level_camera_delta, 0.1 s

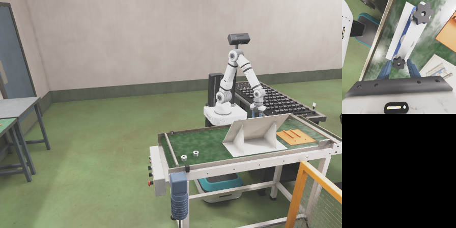R 680 831 1708, 0 100 -1, 71 -1 -70, 45. Base. Camera 932, -1 41 91, 100 3 0

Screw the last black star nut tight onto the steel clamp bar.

R500499500500445501500 B500500500
